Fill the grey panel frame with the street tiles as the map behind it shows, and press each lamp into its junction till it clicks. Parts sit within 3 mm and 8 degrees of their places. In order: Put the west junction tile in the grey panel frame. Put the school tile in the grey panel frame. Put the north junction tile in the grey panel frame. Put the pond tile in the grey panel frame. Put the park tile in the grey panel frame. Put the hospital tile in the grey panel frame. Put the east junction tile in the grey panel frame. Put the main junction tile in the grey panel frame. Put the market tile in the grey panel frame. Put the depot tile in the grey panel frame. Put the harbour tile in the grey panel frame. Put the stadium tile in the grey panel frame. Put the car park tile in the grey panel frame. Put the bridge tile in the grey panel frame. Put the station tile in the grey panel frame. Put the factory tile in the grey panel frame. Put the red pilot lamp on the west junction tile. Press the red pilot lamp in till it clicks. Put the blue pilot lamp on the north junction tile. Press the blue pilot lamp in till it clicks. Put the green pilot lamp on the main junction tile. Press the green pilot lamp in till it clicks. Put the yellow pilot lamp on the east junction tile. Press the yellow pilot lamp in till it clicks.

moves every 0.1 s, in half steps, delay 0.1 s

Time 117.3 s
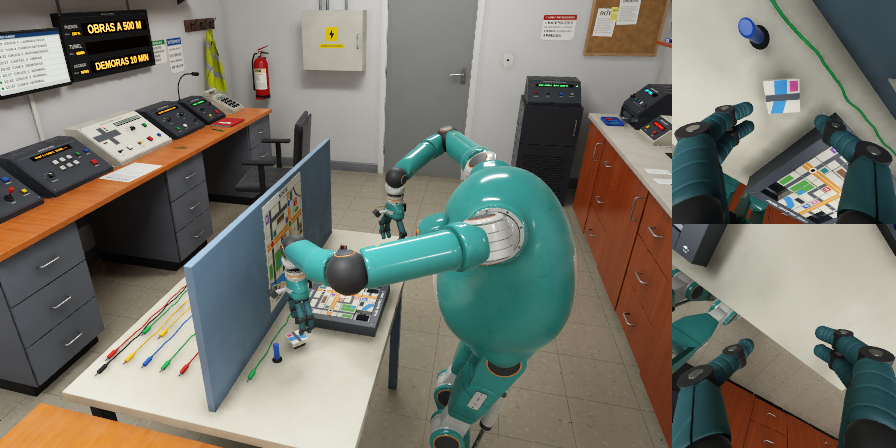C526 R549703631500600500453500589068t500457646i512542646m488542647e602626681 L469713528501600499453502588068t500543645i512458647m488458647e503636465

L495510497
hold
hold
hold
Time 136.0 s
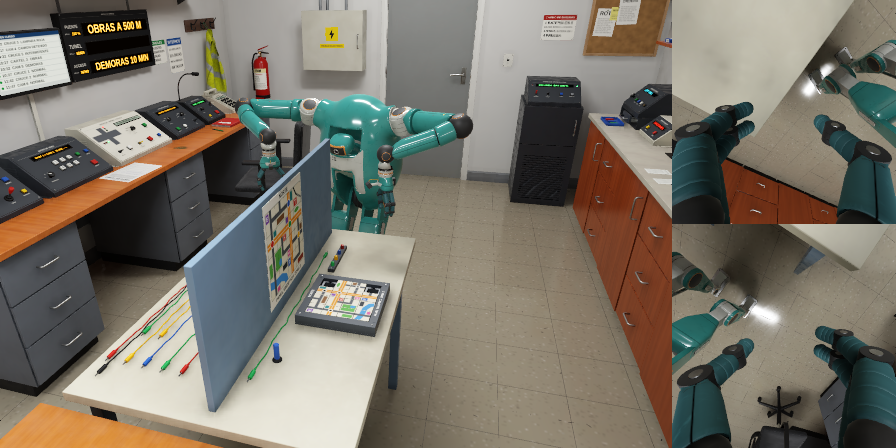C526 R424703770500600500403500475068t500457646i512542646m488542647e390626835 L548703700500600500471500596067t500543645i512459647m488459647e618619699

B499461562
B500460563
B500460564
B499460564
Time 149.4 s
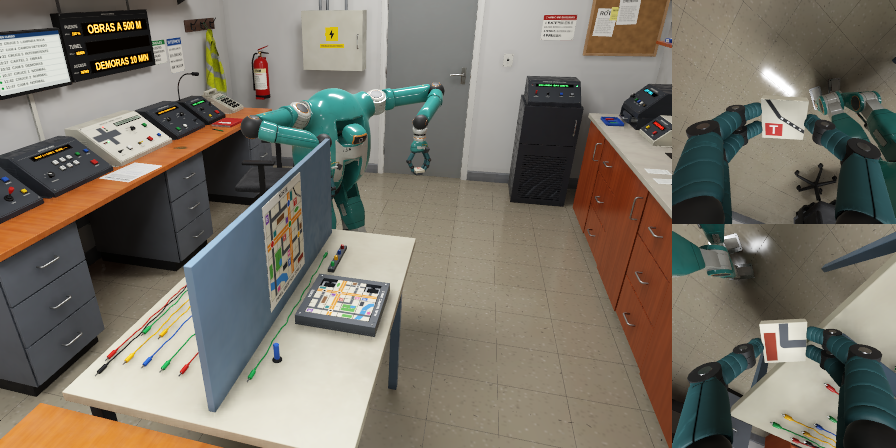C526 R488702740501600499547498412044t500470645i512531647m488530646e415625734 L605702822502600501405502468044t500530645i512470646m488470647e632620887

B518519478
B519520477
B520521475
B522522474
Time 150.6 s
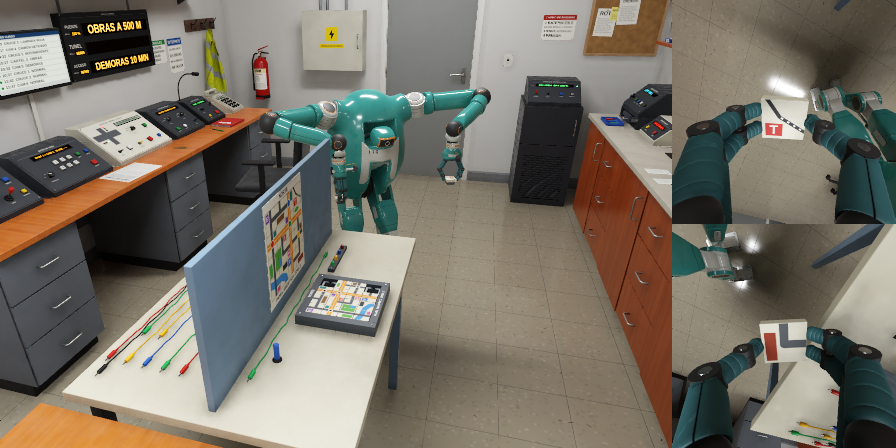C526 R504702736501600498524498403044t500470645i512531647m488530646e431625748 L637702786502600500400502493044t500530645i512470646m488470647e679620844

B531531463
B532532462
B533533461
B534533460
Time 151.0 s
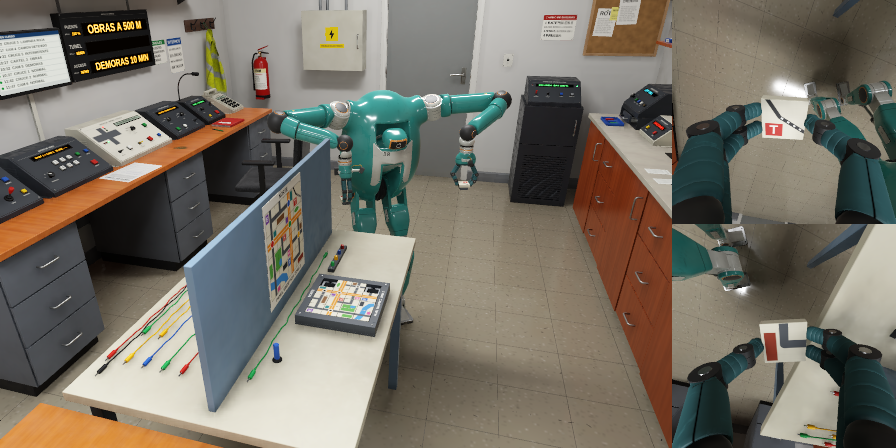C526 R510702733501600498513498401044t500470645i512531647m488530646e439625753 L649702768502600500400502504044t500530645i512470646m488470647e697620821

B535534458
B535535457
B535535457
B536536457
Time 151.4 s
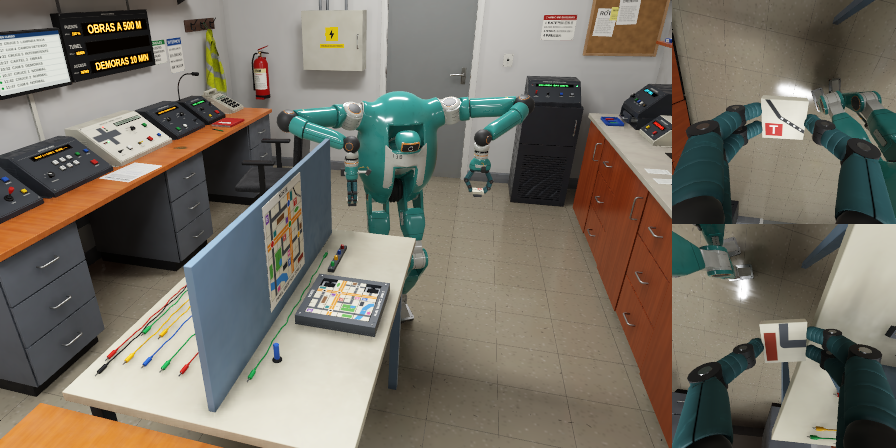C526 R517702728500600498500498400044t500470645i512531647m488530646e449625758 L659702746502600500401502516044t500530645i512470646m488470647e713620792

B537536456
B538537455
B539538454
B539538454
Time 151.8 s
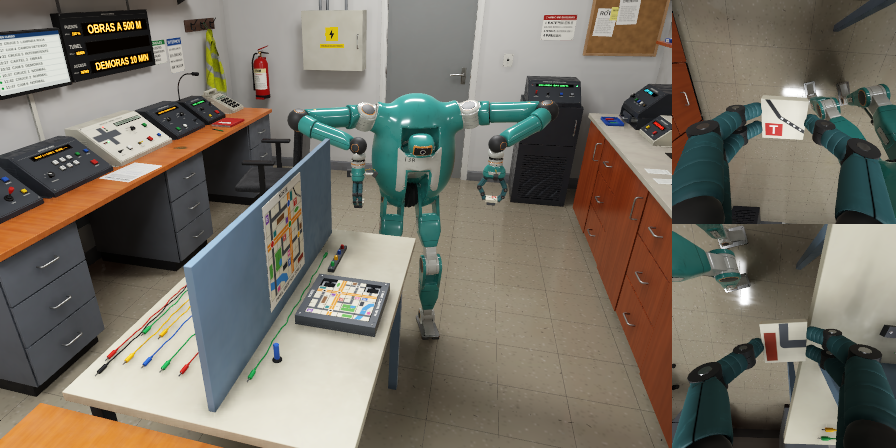C526 R524702723500600498487498401044t500470645i512531647m488530646e460625761 L666702722502600500404502529044t500530645i512470646m488470647e726620761

B539538453
B539539453
B540539452
B540539452
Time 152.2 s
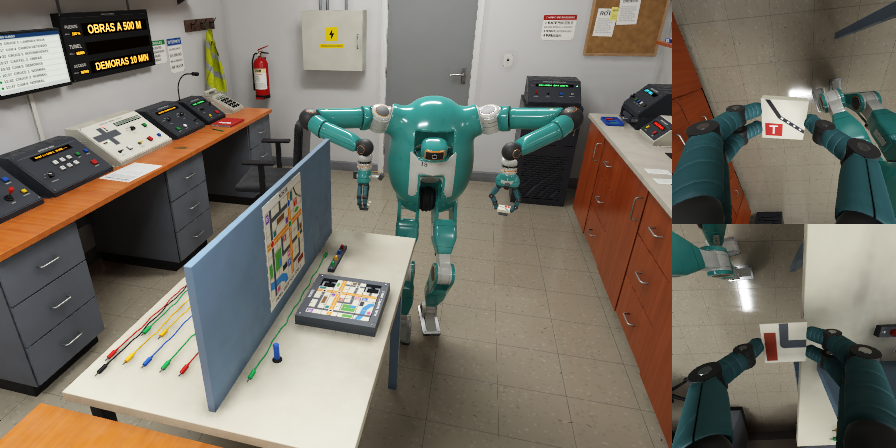C526 R530702716500600498473498404044t500470645i512531647m488530646e472625763 L671702695502600499410502543044t500530645i512470646m488470647e735620725

B540539452
B541540452
B541540451
B541540451
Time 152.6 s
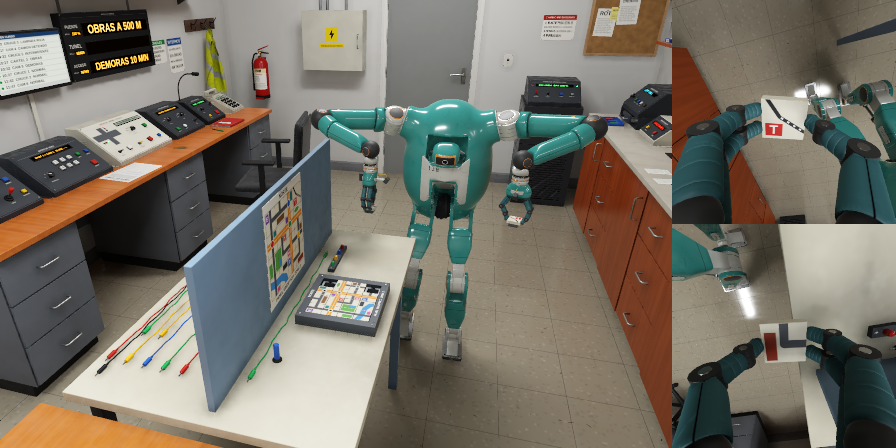C526 R535702709500600498459498409044t500470645i512531647m488530646e485625763 L672702667501600499417502555044t500530645i512470646m488470647e740620688

B541540451
B541540451
B541540451
B541540451
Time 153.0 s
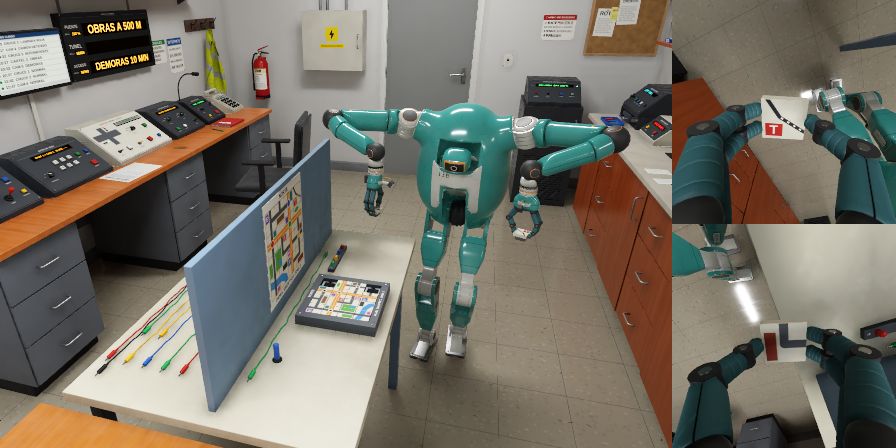C526 R539702700499600498446498416044t500470645i512531647m488530646e497625762 L668702639501600499426502567044t500530645i512470646m488470647e739620649

B541540451
B540540452
B540540452
B540539452
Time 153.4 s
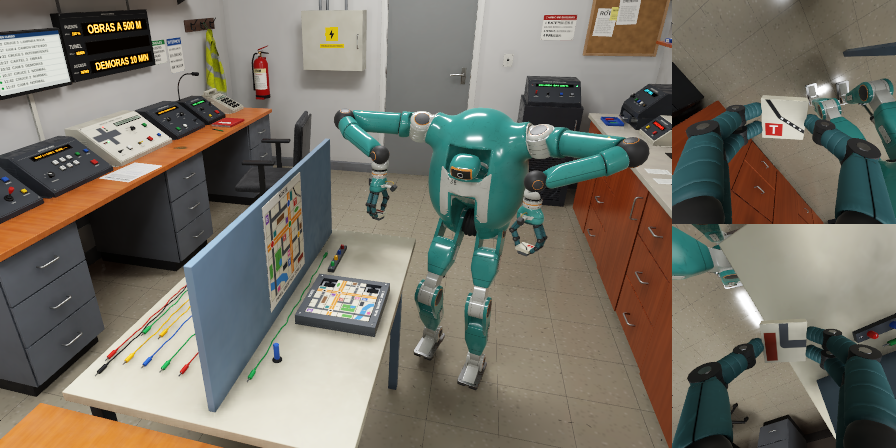C526 R542702691499600498435498424044t500470645i512531647m488530646e510625758 L661702612501600499436502577044t500530645i512470646m488470647e732620612

B540539452
B540539453
B539539453
B539538454
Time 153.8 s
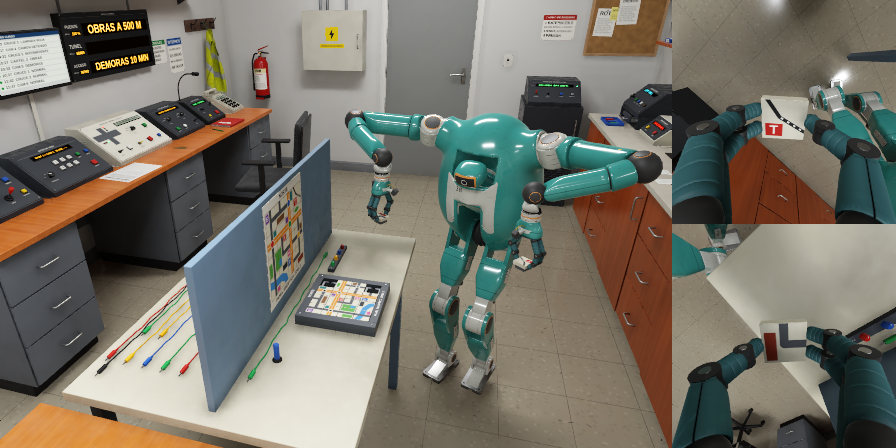C526 R543702682499600498424498435044t500470645i512531647m488530646e521625753 L649702586501600499448502585044t500530645i512470646m488470647e720620576

B538537454
B538537455
B537537456
B536536456
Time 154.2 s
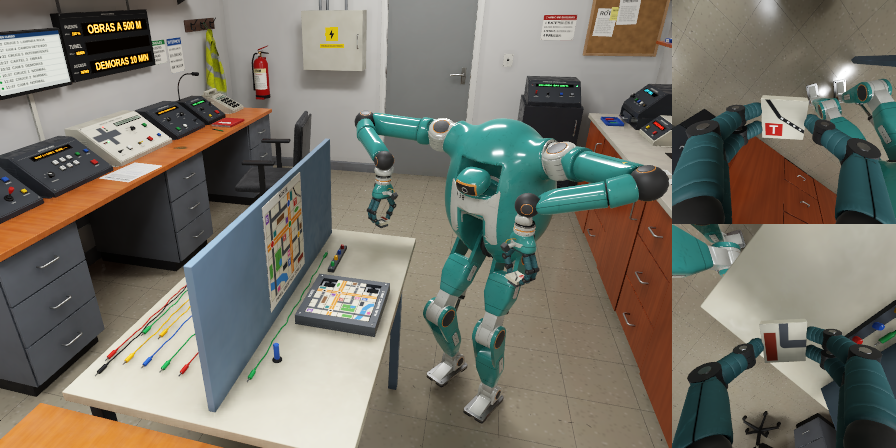C526 R543702673499600499416498446044t500470645i512531647m488530646e531625747 L635702564501600499460502592044t500530645i512470646m488470647e704620544

B536535457
B535535458
B535534459
B534533459
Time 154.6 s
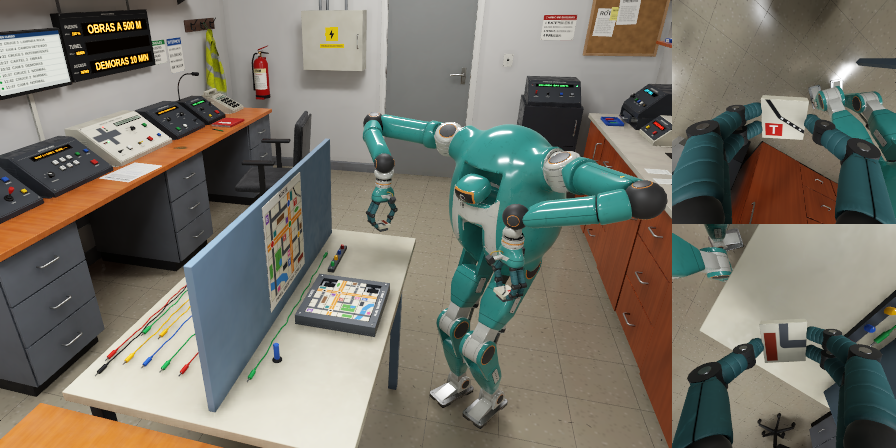C526 R543702665499600499410498457044t500470645i512531647m488530646e540625739 L620702545501600498472502596044t500530645i512470646m488470647e685620516

B533533460
B532532461
B531531463
B530530464
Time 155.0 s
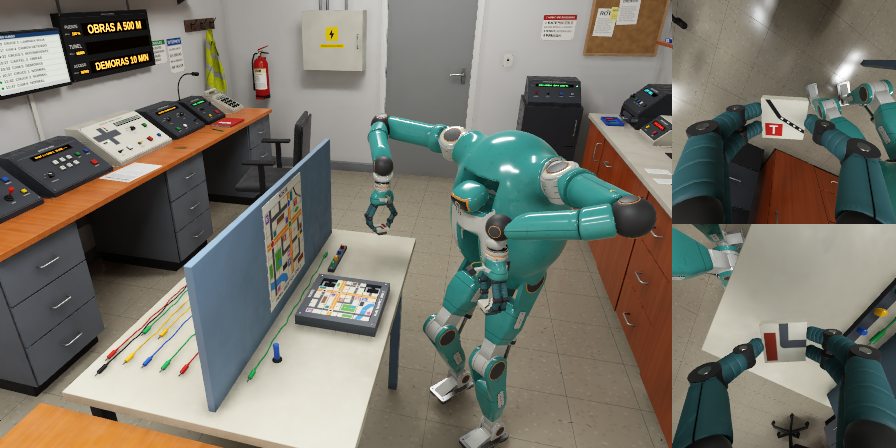C526 R541702658498600499405498468044t500470645i512531647m488530646e547625732 L603702529500600498484502599044t500530645i512470646m488470647e664620493

B529529465
B528528466
B527528467
B526527468
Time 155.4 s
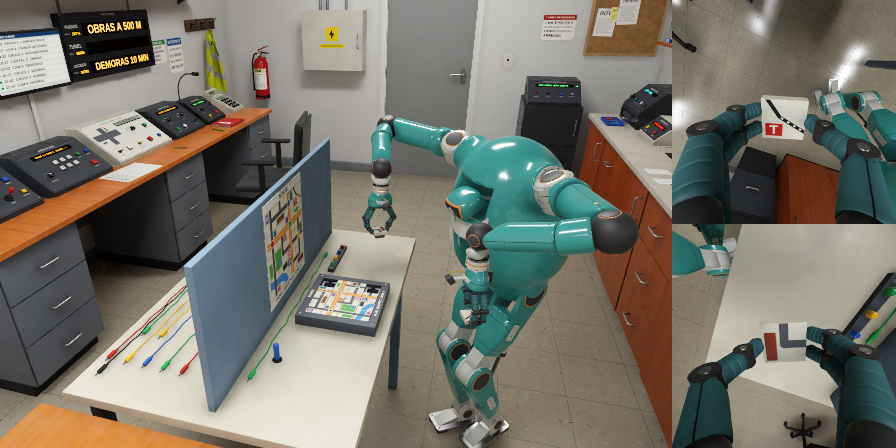C526 R538702651498600499403498478044t500470645i512531647m488530646e552625724 L587702517500600498494502600044t500530645i512470646m488470647e643620474

B525525469
B524524471
B523523472
B522522473
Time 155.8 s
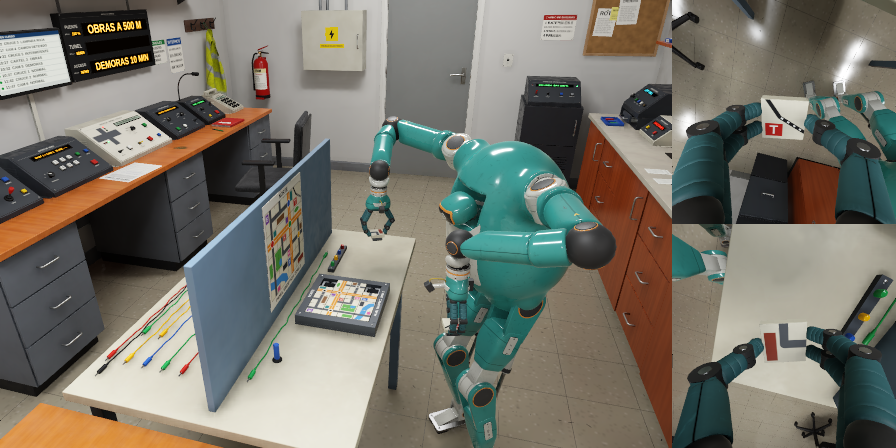C526 R536702646498600499401498487044t500470645i512531647m488530646e557625717 L572702508500600498503502600044t500530645i512470646m488470647e624620460

B521521475
B520520477
B518519478
B517518479
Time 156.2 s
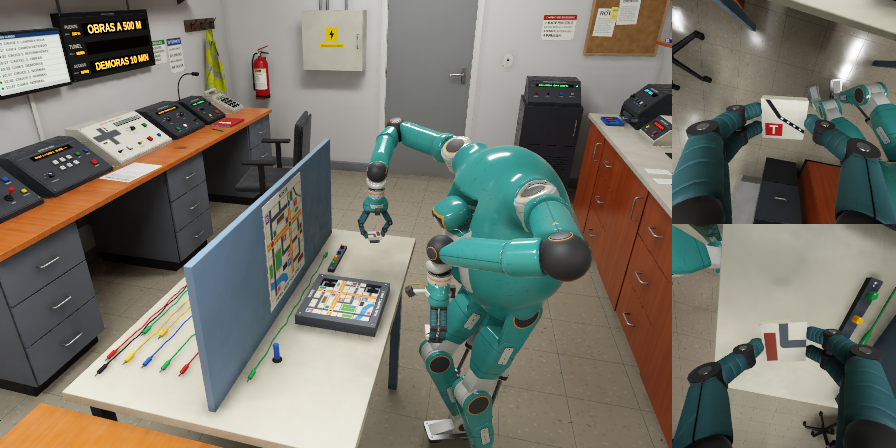C526 R533702642498600499400498494044t500470645i512531647m488530646e559625711 L559702502500600498511502599044t500530645i512470646m488470647e607620450

B516517480
B515515482
B513513484
B512512485
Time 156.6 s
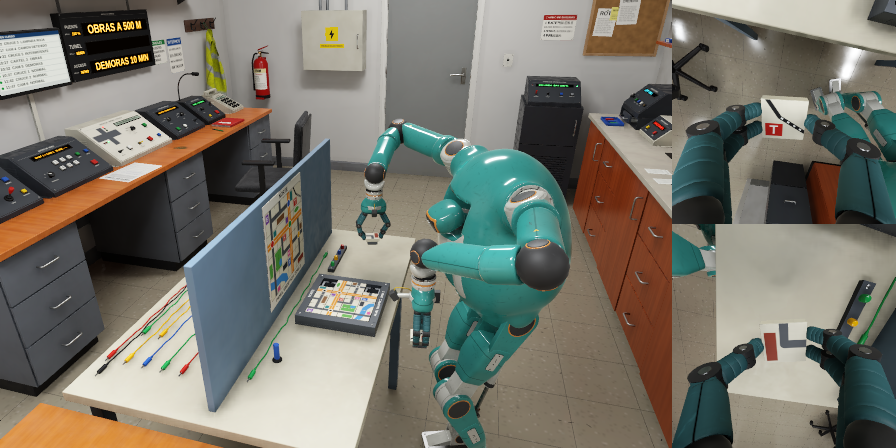C526 R531702639498600500400498500044t500470645i512531647m488530646e561625706 L549702497500600498516502599044t500530645i512470646m488470647e593620442

B510511487
B509510488
B508509490
B507508491
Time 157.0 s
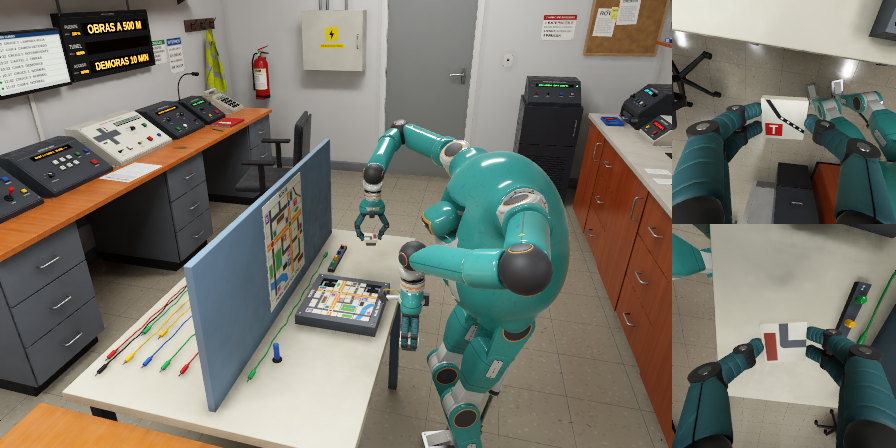C526 R530702637498600500400498504044t500470645i512531647m488530646e563625703 L542702495500600498520502598044t500530645i512470646m488470647e584620438

B506506493
B504504495
B503503497
hold
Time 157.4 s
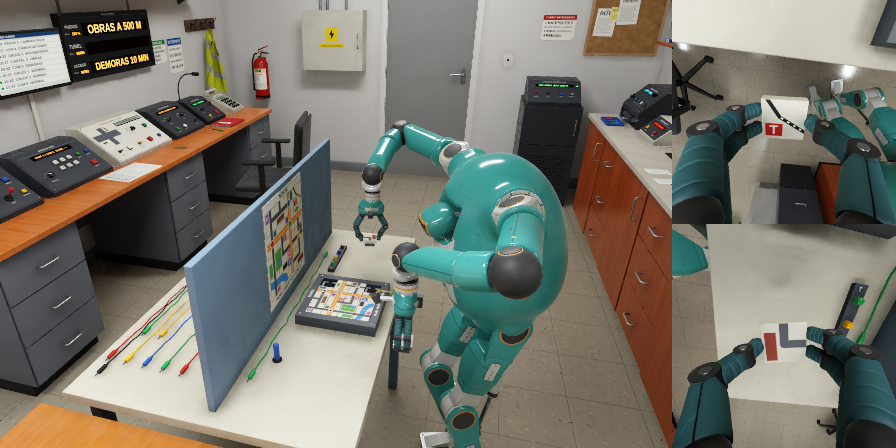C526 R529702636498600500400498506044t500470645i512531647m488530646e563625701 L539702494500600498522502598044t500530645i512470646m488470647e578620436

hold
hold
hold
R500502476500504500500
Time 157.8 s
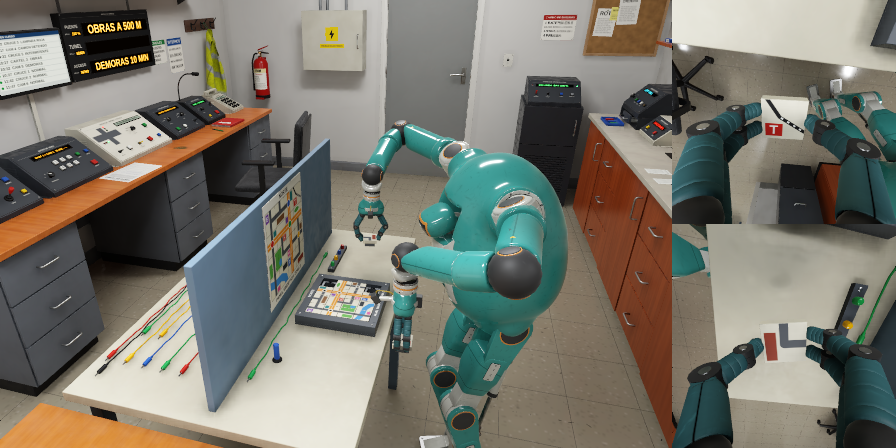C526 R529702636498600500400498506044t500470645i512531647m488530646e563625701 L538702494500600498522502597044t500530645i512470646m488470647e578620435

R498506446500506500500
R496512414500510500500
R497514392500514500500
R498514380500516500500
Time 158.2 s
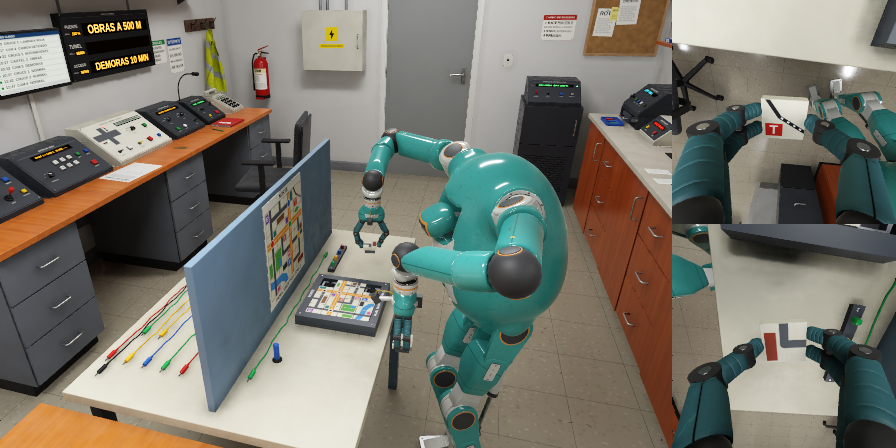C526 R529704623498600500401498512044t500470645i512531647m488530646e554631695 L538702494500600498522502597044t500530645i512470646m488470647e578620435

R496514377500516500500
R496514377500516500500e418544388
R498514382500516500500
R499518402500512500500
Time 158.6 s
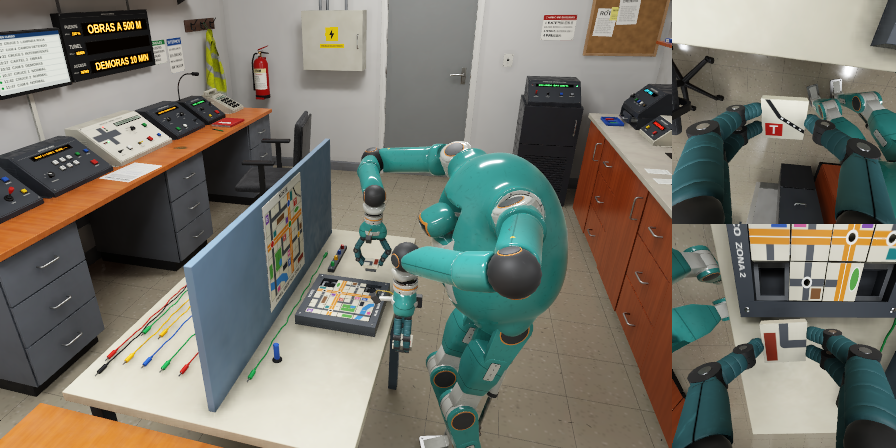C526 R528707597498600500403498523044t500470645i512531647m488530646e534643674 L538702494500600498522502597044t500530645i512470646m488470647e578620435

R499522430500510500500
R498520464
R501514488
R500508498
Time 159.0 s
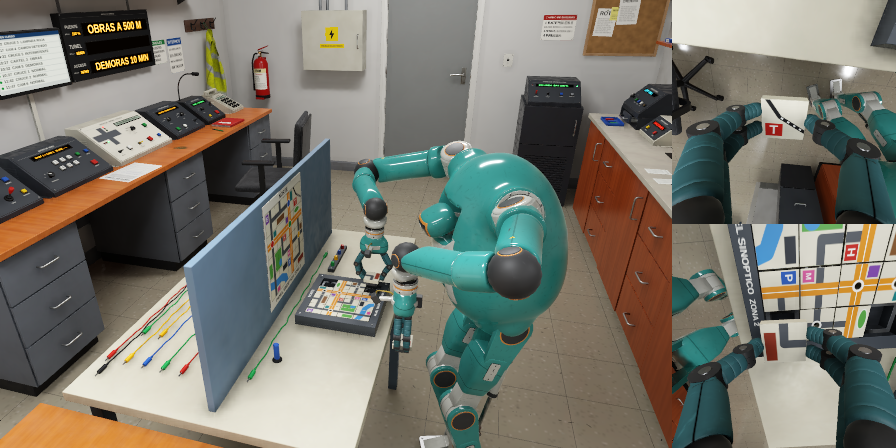C526 R528711584498600501404498529044t500470645i512531647m488530646e527649658 L538702494500600498522502597044t500530645i512470646m488470647e578620435

hold
hold
hold
hold
R500516502500498500500
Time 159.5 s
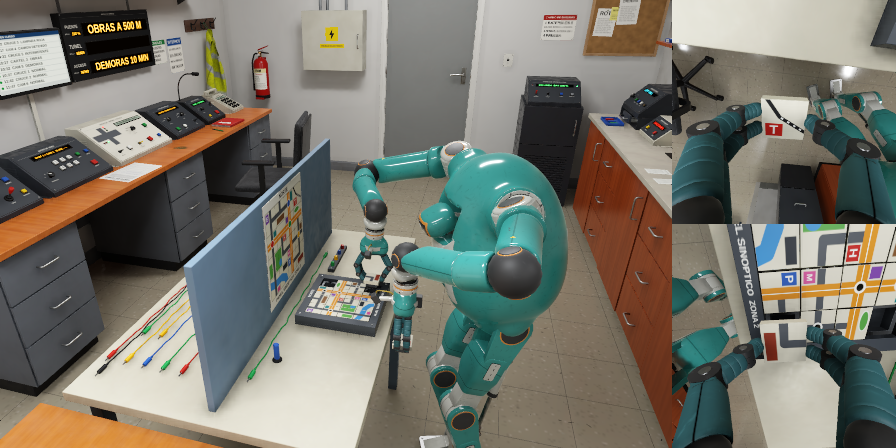C526 R528712584498600501404498529044t500470645i512531647m488530646e527649658 L538702494500600498522502597044t500530645i512470646m488470647e578620435

R500532502500494500500
R500538500
R500532500
R500522500
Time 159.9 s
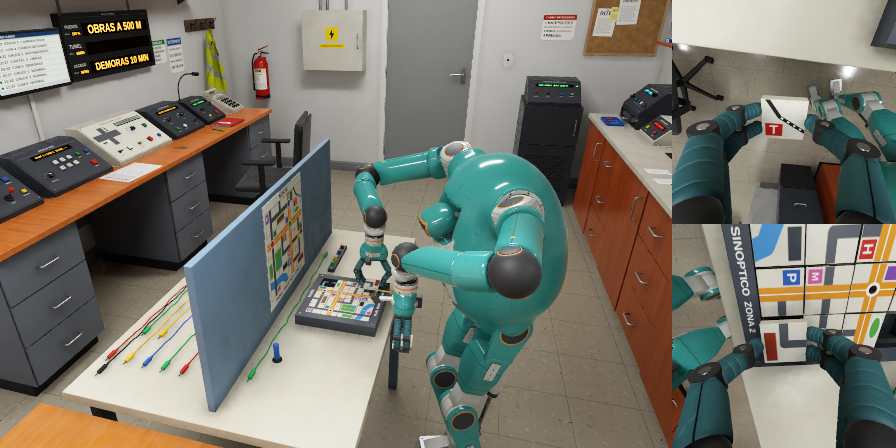C526 R528718584498600501404498527044t500470645i512531647m488530646e528652658 L538702494500600498522502597044t500530645i512470646m488470647e578620435

R500516500
R500510500
hold
hold
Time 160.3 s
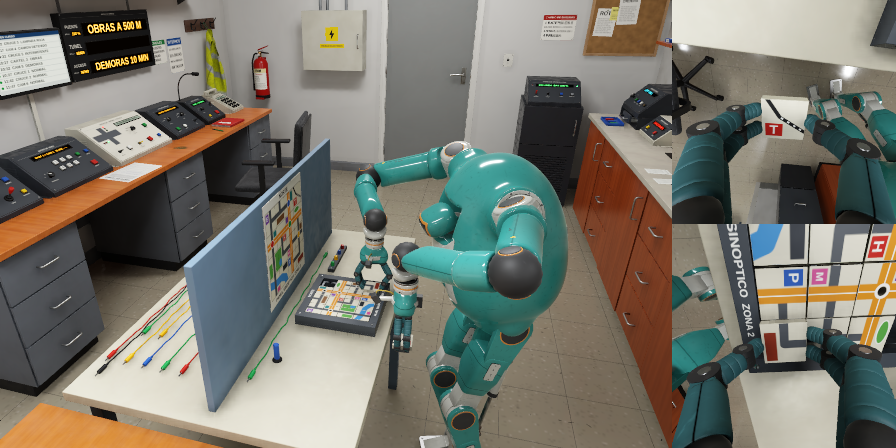C526 R528720584499600500404499526044t500470645i512531647m488530647e528654658 L539702494500600498522502597044t500530645i512470646m488470647e578620435

hold
R500508502
R500508504
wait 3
R500488504
R500466504
R500448500
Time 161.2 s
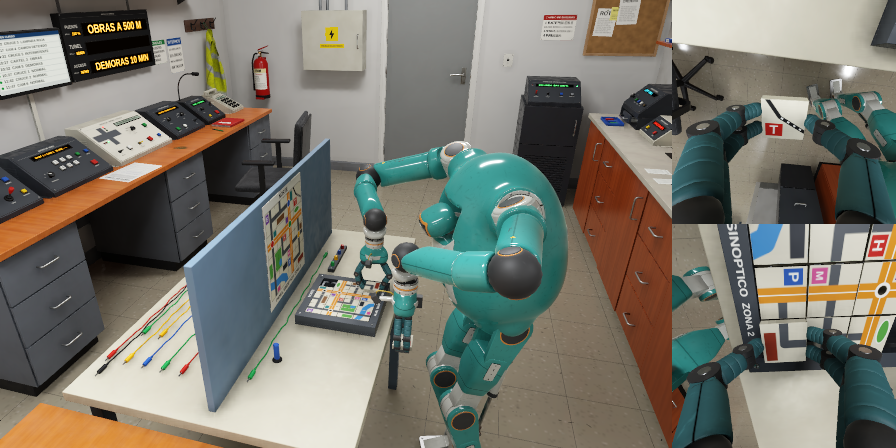C526 R528719584499600501404499527044t500470645i512531647m488530647e528653658 L538702494500600498522502597044t500530645i512470646m488470647e578620435

R500450496500502500500
R498476496
R498504498
hold
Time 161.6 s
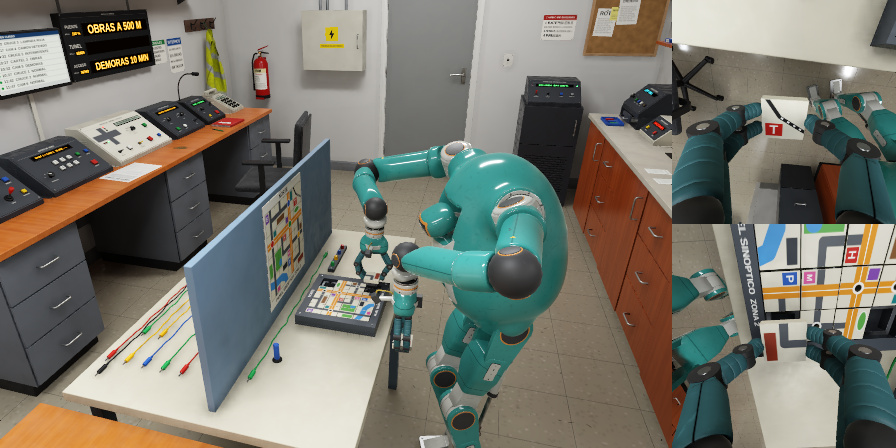C526 R528711584498600501404498528044t500470645i512531647m488530647e527649658 L538702494500600498522502597044t500530645i512470646m488470647e578620435

R500504500
hold
hold
hold
R502516500
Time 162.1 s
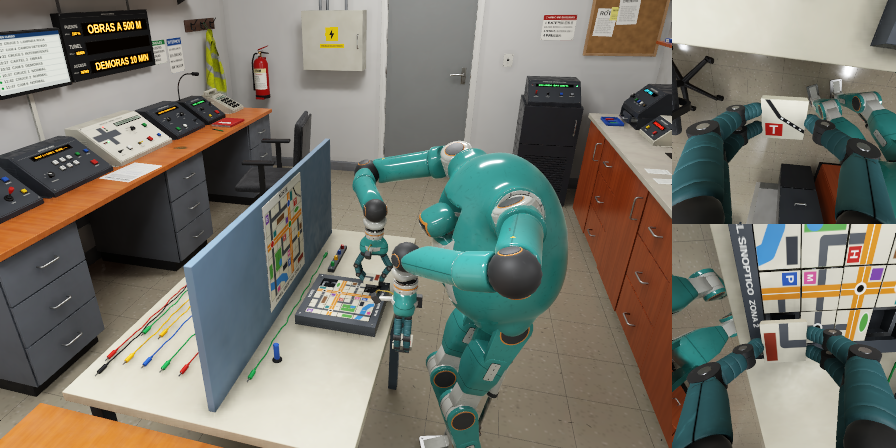C526 R528712584498600501404498528044t500470645i512531647m488530647e527649658 L538702494500600498522502597044t500530645i512470646m488470647e578620435

R502532500500498500500
R502536500
R500530502
R500522500
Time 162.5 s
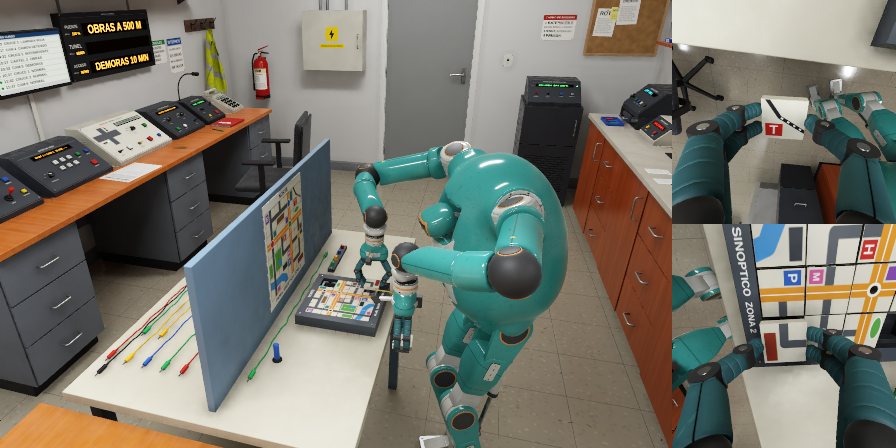C526 R528718584499600501404498527044t500470645i512531647m488530647e528652658 L538702494500600498522502597044t500530645i512470646m488470647e578620435

R500516500
R500510500
R500506502
hold
hold
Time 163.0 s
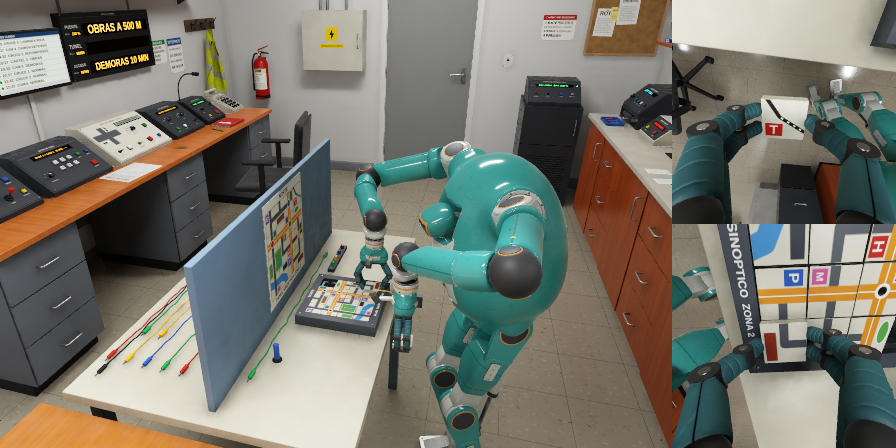C526 R528720584499600500404499527044t500470645i512531647m488531647e528654658 L539702494500600498522502597044t500530645i512470646m488470647e578620435

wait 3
R502508502
hold
hold
R500510504t500507499i500494499m500494499 L488502523
Rt500499500i500499500m500499500 L474504552
Rt500498500i500502500m500502500 L460506583500502500500
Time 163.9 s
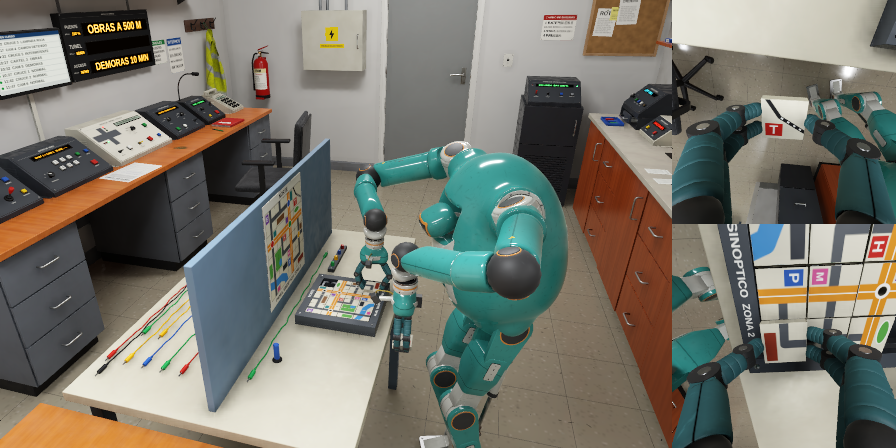C526 R528720584498600500404498527044t500470645i512531647m488531647e528654658 L538702495500600498522502598044t500530645i512470646m488470647e576621436

R502506502t500497500i500503500m500503500 L449506603
R502492502t500496500i500504500m500504500 L444506612500502500500e390534581
R502474506500502500500t500491500i500508500m500508500 L444508614
R500460524500510500500t500489500i500509500m500509500 L446508617500502502500
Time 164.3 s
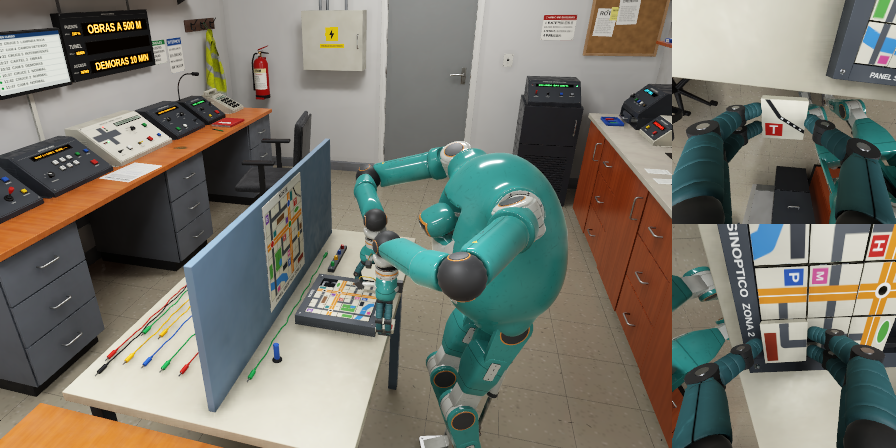C526 R528720584499600501404499527049t500467645i512534647m488533646e528654658 L528704516500600498523501597044t500530645i512470646m488470647e555629449

R503458548500518498500t500492501i500507500 L448508617
R500464584498526498500m500504500 L446508617500502502500
R500472614498530498500 L446508615
R503476627500530498500 L448508615500502500500
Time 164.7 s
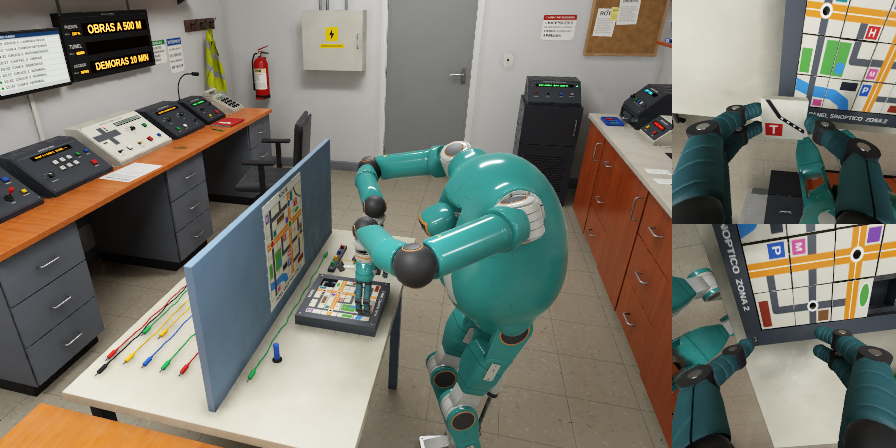C526 R528711594499600500408499538067t500457645i512541647m488541646e532647669 L516706541500600498524502597044t500530645i512470646m488470647e537635471

R503474627500530500500 L448508615
R501476624500530500500 L446510615502502500500
R502478618500528500500 L446508615502504502500
R501482596500524500500 L446508615
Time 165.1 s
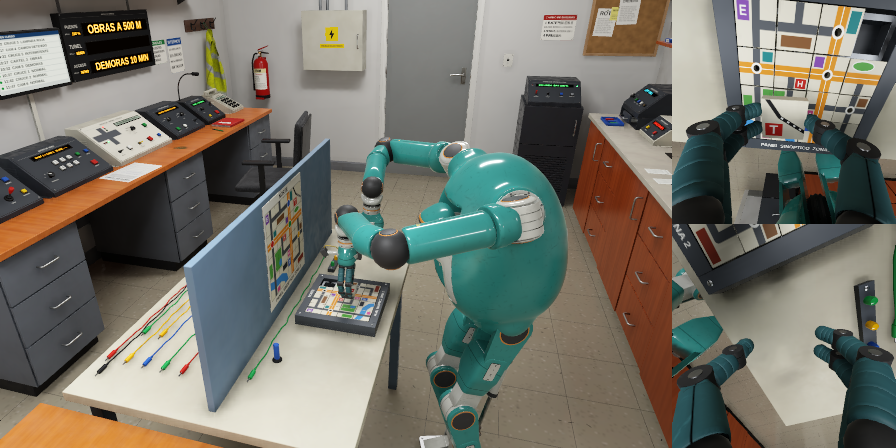C526 R528706621499600500419500558068t500457646i512542647m488542646e550636692 L505707566501600498526502597044t500530645i512470646m488470647e528638497

R501486568502516498500 L446508613
R500494534502508498500 L453510595
R499498510 L463508574502502502500
L477510543
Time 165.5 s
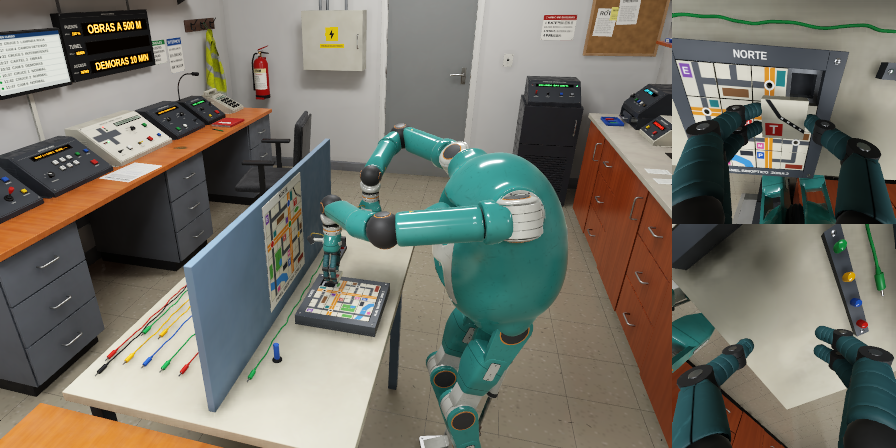C526 R529703637500600500427500568068t500457646i512542647m488542646e563628701 L494709589500600498527502596044t500530645i512470646m488470647e529640525

L489510519
hold
hold
hold
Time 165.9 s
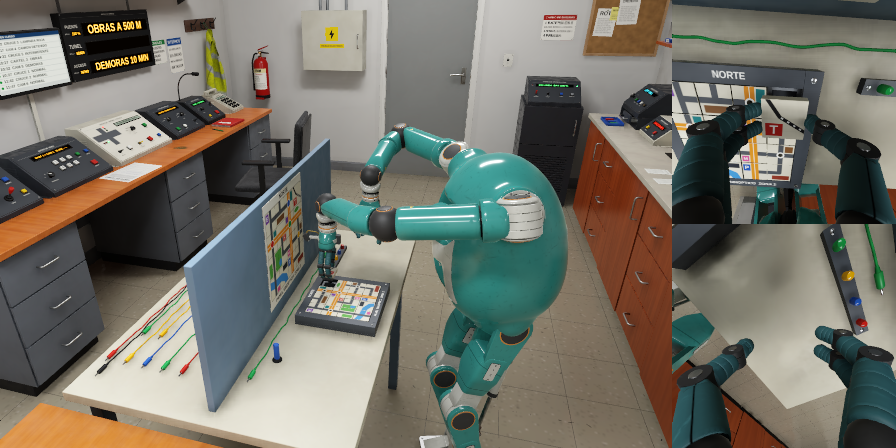C526 R529703637500600500427500568068t500457646i512542647m488542646e563627701 L491711595500600498528502596044t500530645i512470646m488470647e531641533

L500502500
hold
hold
hold
L500514500
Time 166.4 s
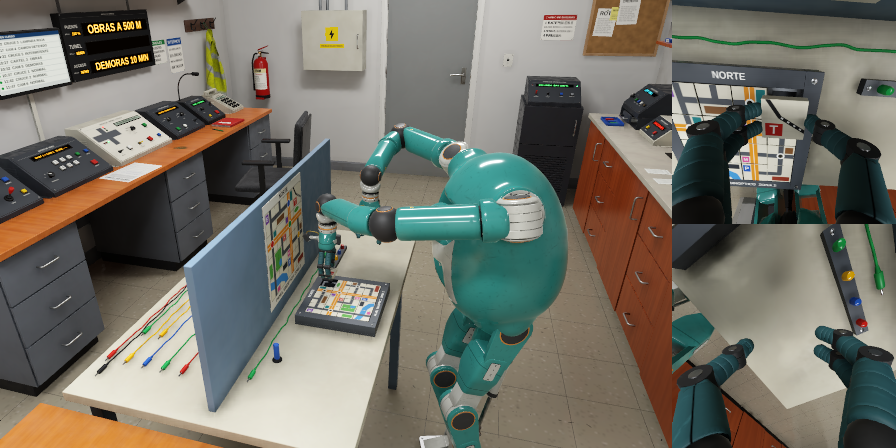C526 R529703637500600500427500568068t500457646i512542647m488542646e563627701 L491711595499600499528502596044t500530645i512470646m488470647e531641533

L500530498500502500500
L502536500
L502530500
L500524500
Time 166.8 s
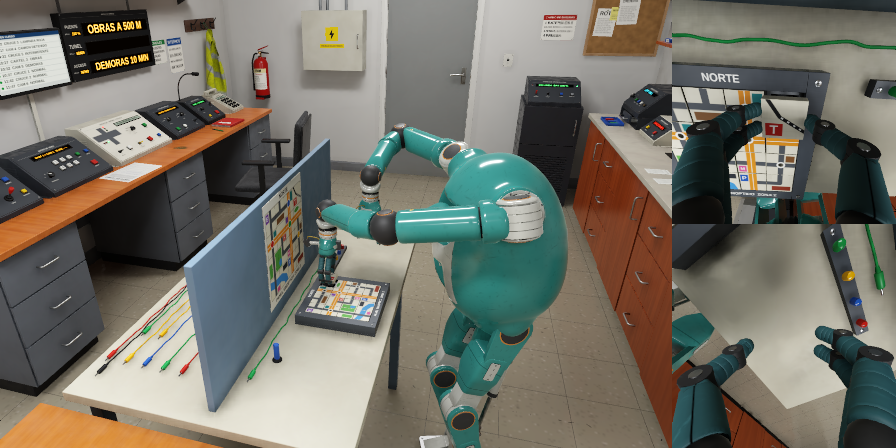C526 R529703636500600500427500568068t500457646i512542647m488542646e563628701 L491717595500600498529502596044t500530645i512470646m488470647e531644534

L500518500
L500510500
hold
hold
